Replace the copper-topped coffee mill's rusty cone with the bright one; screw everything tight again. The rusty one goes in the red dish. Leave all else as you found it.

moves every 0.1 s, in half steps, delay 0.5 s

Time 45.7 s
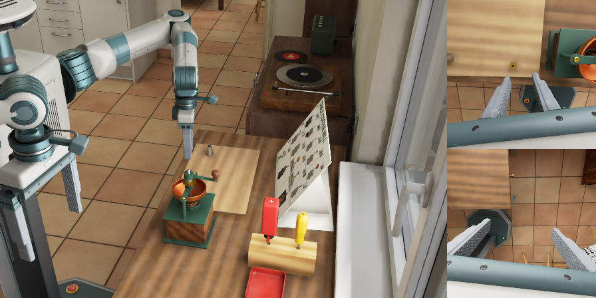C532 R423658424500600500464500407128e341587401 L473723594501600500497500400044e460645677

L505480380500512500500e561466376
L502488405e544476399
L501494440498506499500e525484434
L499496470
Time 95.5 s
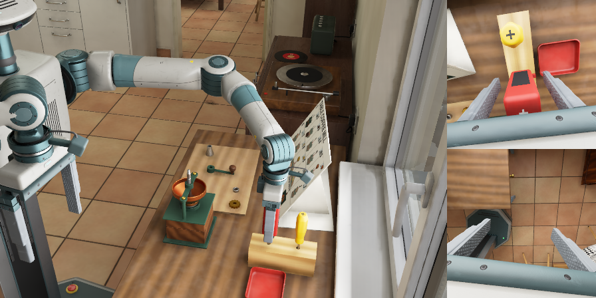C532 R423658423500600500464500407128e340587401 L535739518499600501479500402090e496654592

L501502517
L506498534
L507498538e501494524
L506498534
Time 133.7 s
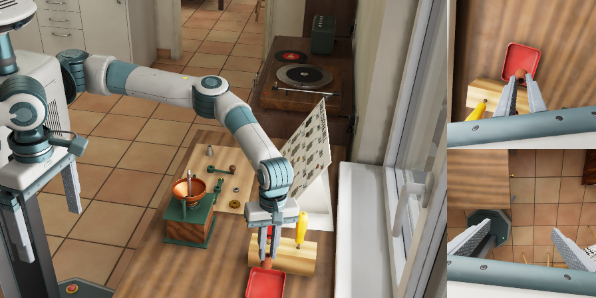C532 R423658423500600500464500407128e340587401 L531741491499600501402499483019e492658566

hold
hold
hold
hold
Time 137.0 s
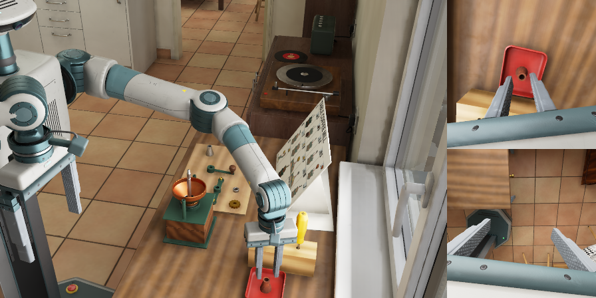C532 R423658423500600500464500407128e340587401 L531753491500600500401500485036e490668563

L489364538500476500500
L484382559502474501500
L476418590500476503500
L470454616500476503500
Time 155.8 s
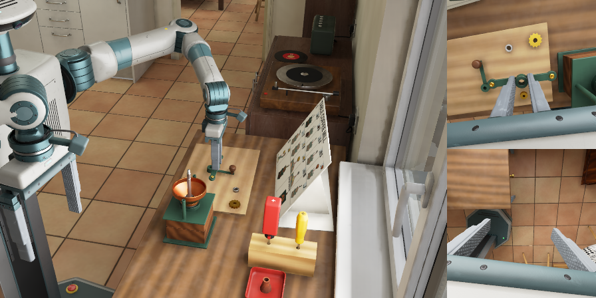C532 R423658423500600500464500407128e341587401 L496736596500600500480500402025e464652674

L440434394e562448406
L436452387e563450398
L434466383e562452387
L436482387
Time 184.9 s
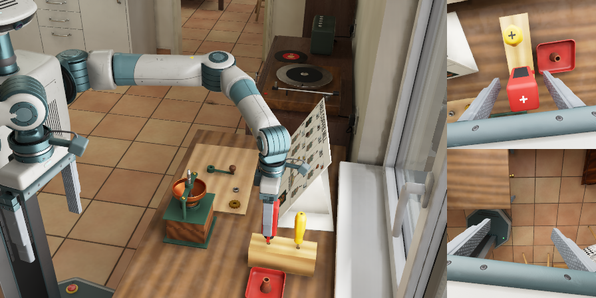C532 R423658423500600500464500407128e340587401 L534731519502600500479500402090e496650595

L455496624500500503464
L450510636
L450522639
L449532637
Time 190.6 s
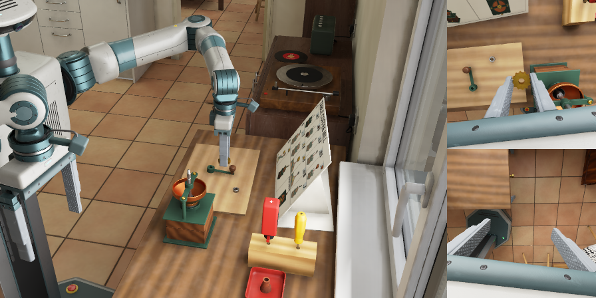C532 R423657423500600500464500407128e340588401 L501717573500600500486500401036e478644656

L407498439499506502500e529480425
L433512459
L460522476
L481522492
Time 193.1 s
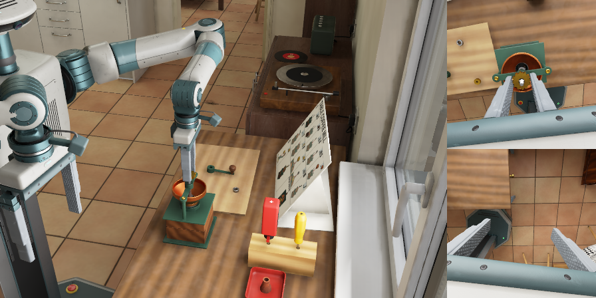C532 R423658423500600500464500407128e340587401 L476718552500600500480500402036e488640635

hold
L499498502500500500518
hold
hold
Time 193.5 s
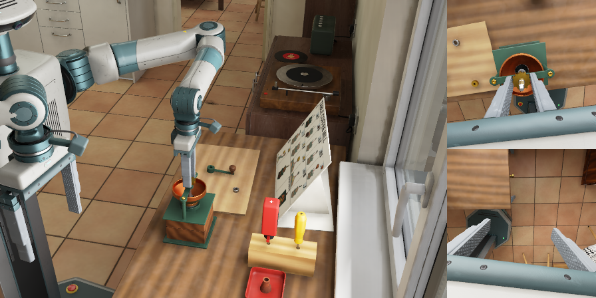C532 R423658423500600500464500407128e340587401 L476722552500600500480500402036e489642635

hold
L497496500
L497484500
L499464502
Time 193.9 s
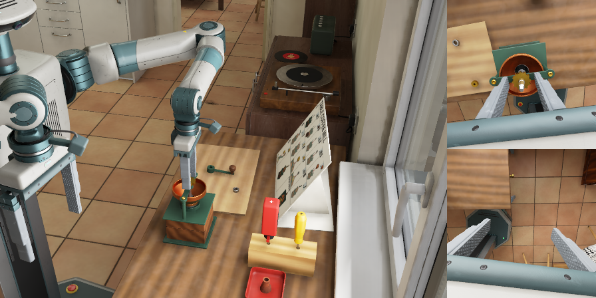C532 R423658423500600500464500407128e340587401 L476722552500600500480500402054e489642635

L499436502
L500414506
L512418520
L527436539
L549466568e467496569
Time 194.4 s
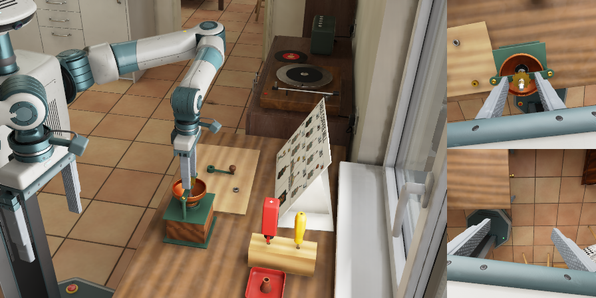C532 R423658423500600500464500407128e341587401 L476721552500600500480500402054e489642635

L567488591500500500486e458510590
L577506607e451524598
L580518613e449532593
L580530613500500500500e450534583
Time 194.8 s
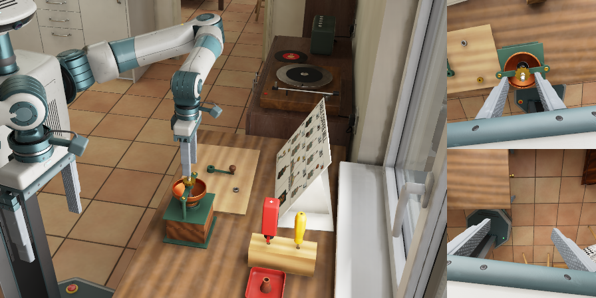C532 R423658423500600500464500407128e340587401 L477709553500600500480500402054e487636636

L580542610e452534575
L577556605
L572570598
L562588587
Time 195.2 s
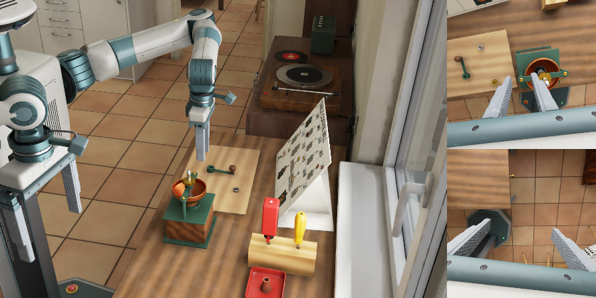C532 R423658423500600500464500407128e341587401 L488707567500600500480500402040e481636650

L556600576
L546614563
L535622551e495540506
L524630536e503538497
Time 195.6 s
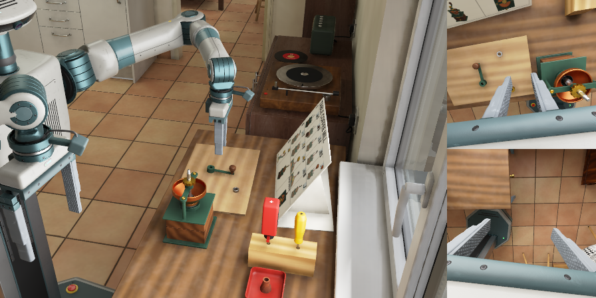C532 R423657423500600500464500407128e340587401 L501714584499600500480500402040e473642663

L516626524
L508606512
L503576505
L499544502
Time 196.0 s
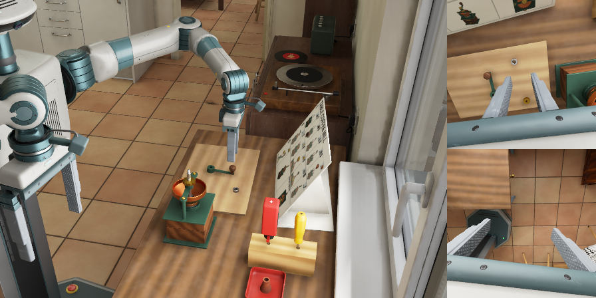C532 R423657423500600500464500407128e341587401 L510731596499600500480500402040e468649669

hold
hold
hold
hold
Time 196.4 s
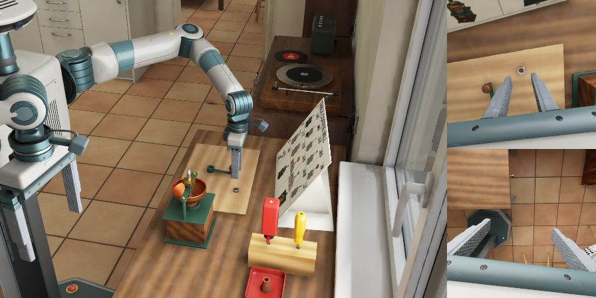C532 R423658423500600500464500407128e341587401 L513751600499600500480500402040e469656668

L498514499
L498532499
L498554499
L500564500
L499556502
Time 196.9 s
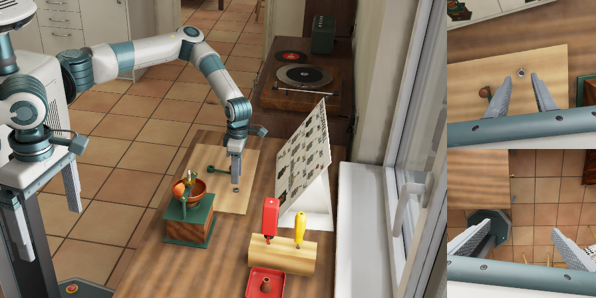C532 R423657423500600500464500407128e341587401 L513755601500600500480500402040e469658668

L499540502
hold
L497508500
hold
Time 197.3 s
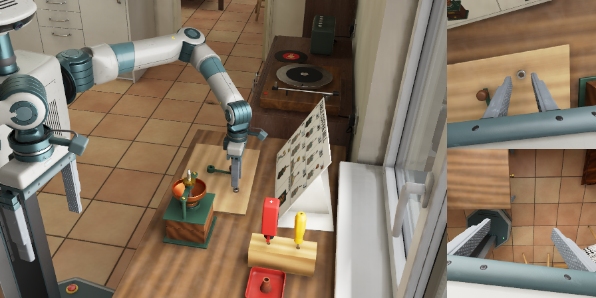C532 R423658423500600500464500407128e341587401 L513759600500600500480500402040e470659667

hold
hold
L498498499500500500472
hold
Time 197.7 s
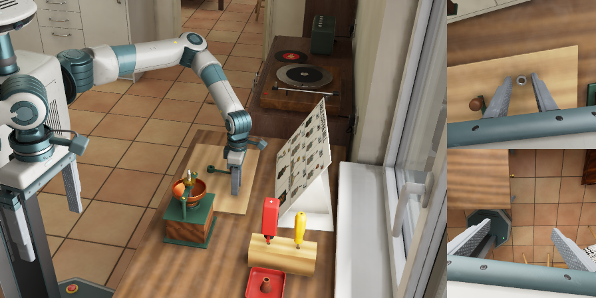C532 R423658423500600500464500407128e341587401 L513767600500600500480500402040e471663665

hold
hold
L499482502
L499454502
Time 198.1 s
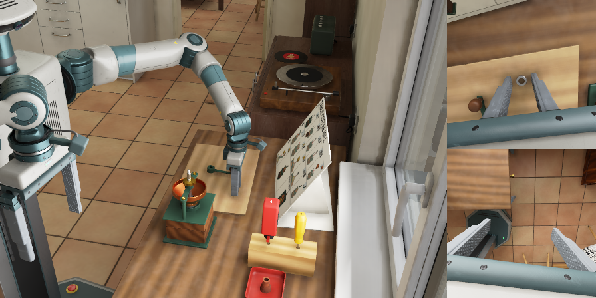C532 R423658423500600500464500407128e341587401 L513767600500600500480500402038e471663665

L498416499e492466512
L495384496e489456517
L489362491e489448517
Re504496501 L483354486e490448515
Re504508501 L477354475e495450506
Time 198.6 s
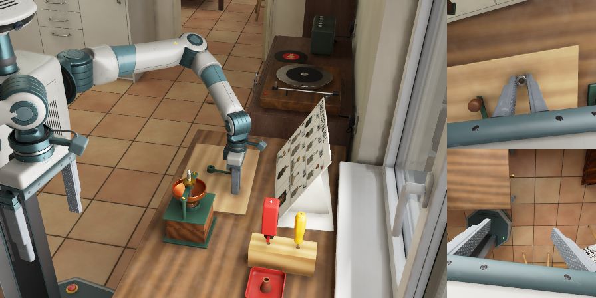C532 R423658423500600500464500407128e341587401 L513767600500600500480500402021e471663665

L467356464e500450500
L455364451
L444372439
L434386426
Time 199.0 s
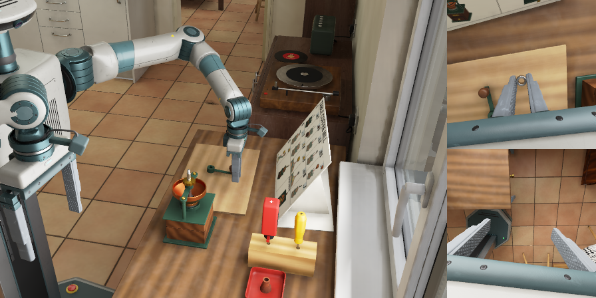C532 R423657424500600500464500407128e341586401 L513751600500600500480500402021e469657668

L424402414
L417418403
L409436397e547452430
L405452393
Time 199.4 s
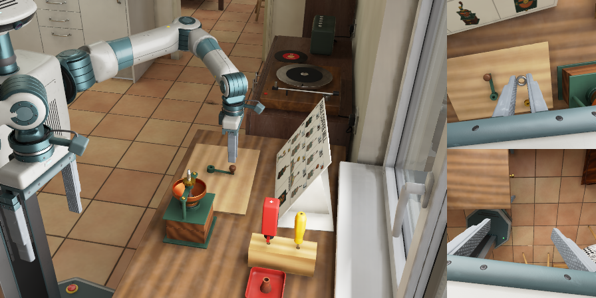C532 R423658423500600500464500407128e341587401 L508728595501600500480500402021e468649669

L402464387
L402478390
L406490394
L424506414
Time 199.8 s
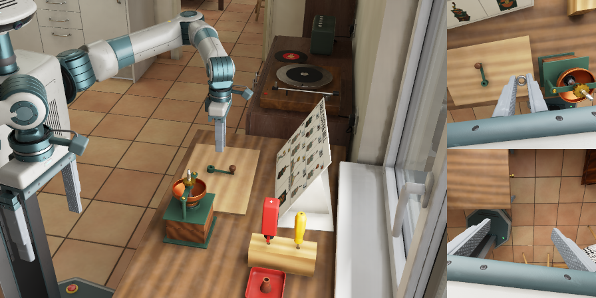C532 R423658423500600500464500407128e341587401 L497711582501600500480500402021e473642663

L449520443
L474524472
L488518492e506506487
Le501500498
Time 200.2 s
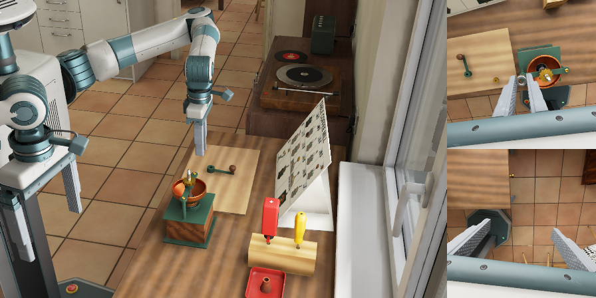C532 R423658423500600500464500407128e341587401 L483705564501600501480501402021e481635649

hold
hold
hold
L514500499
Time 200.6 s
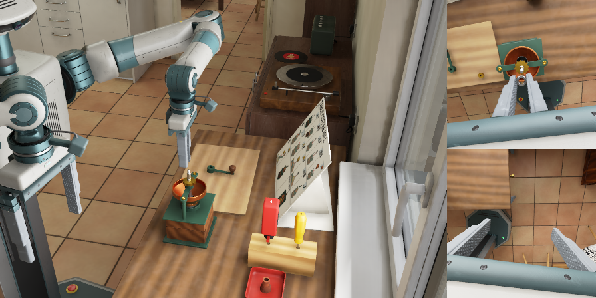C532 R423658423500600500464500407128e341587401 L473707553500600501480501402021e487634636

L524504497
L524510497
L514516499
L506522500
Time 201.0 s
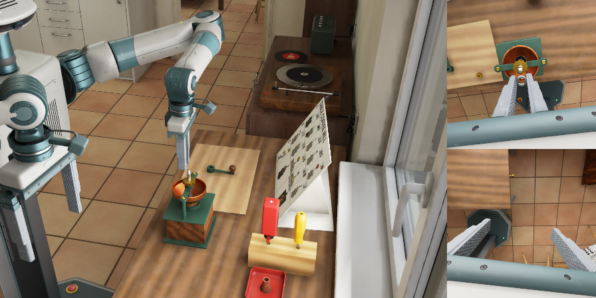C532 R423658423500600500464500407128e341587401 L472708552500600500480500402021e487634636

L500530500
L499540502
L497548503498500499500
L499544502
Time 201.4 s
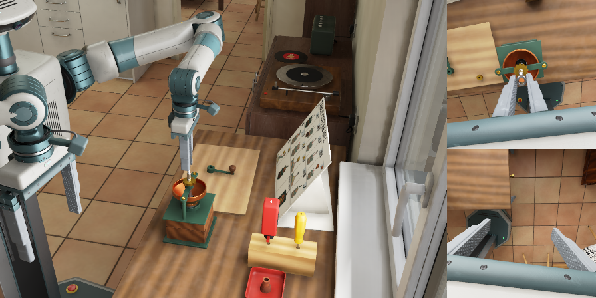C532 R423658423500600500464500407128e341587401 L475709552500600500480500402021e487634636

L499534502
L499520502
hold
hold
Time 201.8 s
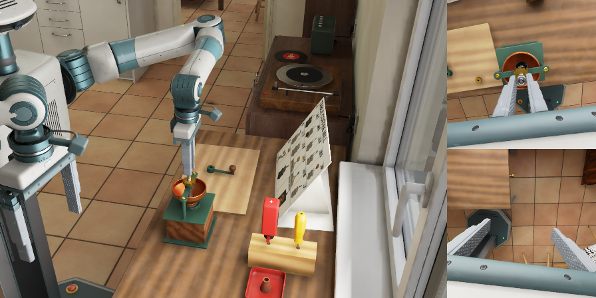C532 R423658423500600500464500407128e341587401 L476713552500600500480500402021e488637635

hold
hold
L499500502500500500519
hold
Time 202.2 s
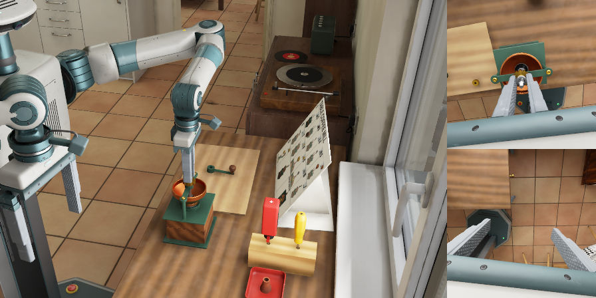C532 R423658423500600500464500407128e341587401 L476720552500600500480500402021e488641635

hold
L497498500
L497490500
L497478500
L499458502e496472502
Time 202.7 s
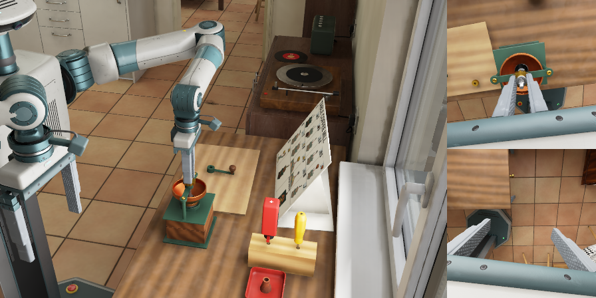C532 R423658423500600500464500407128e341587401 L476720552500600500480500402033e488642635

L499436502e493458502
L501426514500500500506
L506434536
L511456570
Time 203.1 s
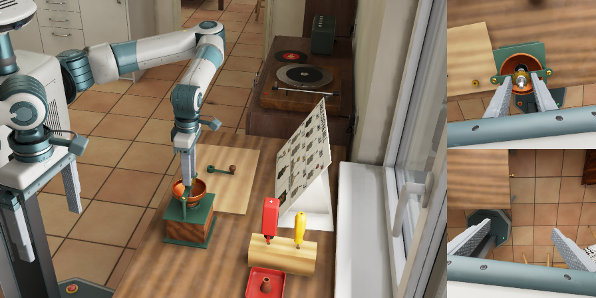C532 R423658423500600500464500407128e341587401 L476720552500600500480500402040e489642635

L517478606
L520496630
L523506643e419528636
L523514646
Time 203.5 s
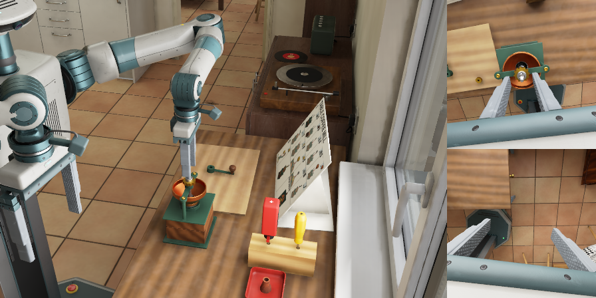C532 R423658423500600500464500407128e341587401 L476710552500600500480500402046e487636636

L523520646
L523526643
L524534641
L522546637
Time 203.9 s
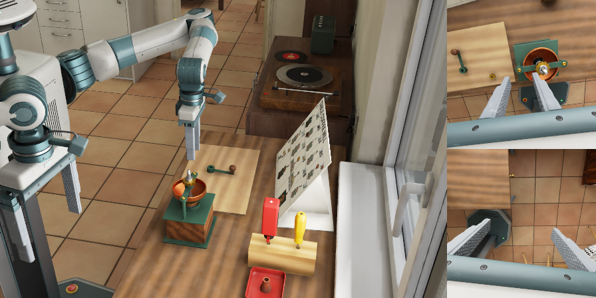C532 R423658423500600500464500407128e340587401 L479707569500600499480499402046e480636651

L522556634
L520570627
L518584618
L517598604
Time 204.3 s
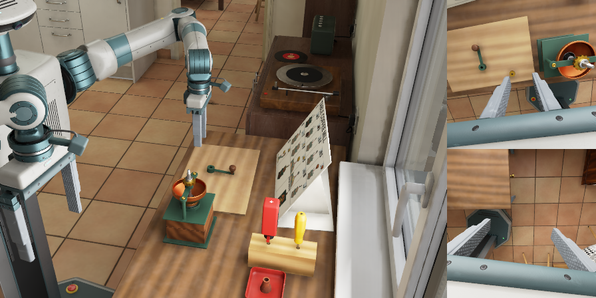C532 R423658423500600500464500407128e341587401 L483710592500600499480499402046e464643672

L514612588
L511622570
L507630551
L504620532
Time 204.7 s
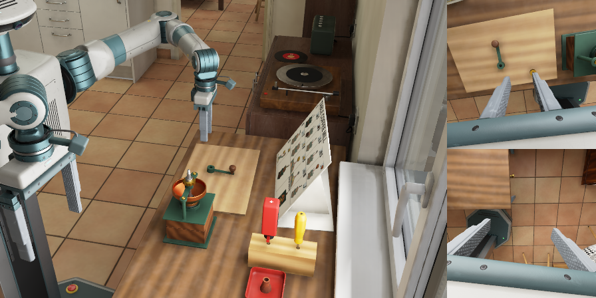C532 R423657424500600500464500407128e341587401 L487720613499600499480499402046e448650687

L501596517
L499564507
hold
hold
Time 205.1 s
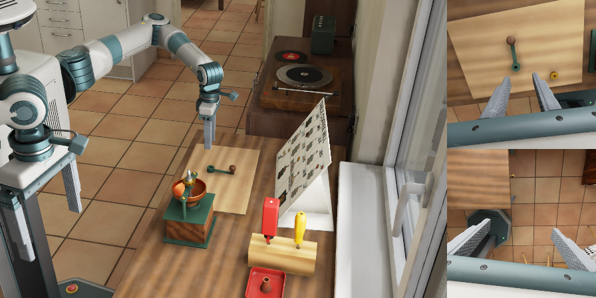C532 R423657424500600500464500407128e341587401 L490738627499600499480499402046e438655692

hold
L497498500
hold
L497500500
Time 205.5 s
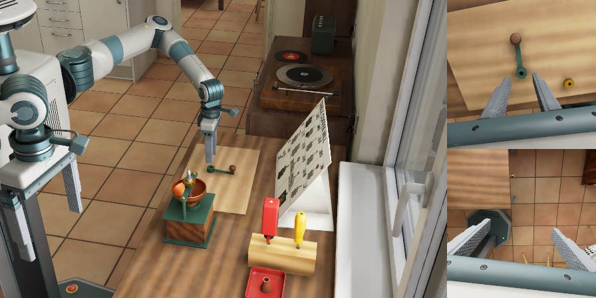C532 R423658424500600500464500407128e341587401 L490754630499600500480500402046e439657692

L498512499502500507500
L498528499504500514500e542500478
L501548498504500514500e552502470
L501562498502500510500
L500556500
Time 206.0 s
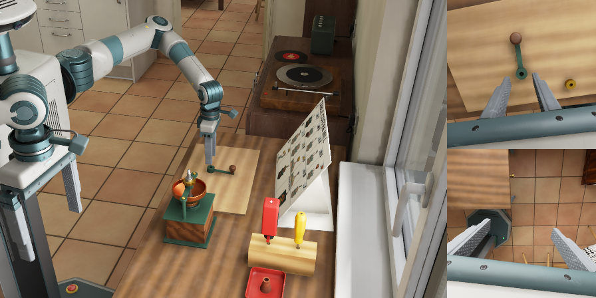C532 R423657424500600500464500407128e341587401 L490755630500600500480500402046e439657692

L497540500
L497520500
hold
hold
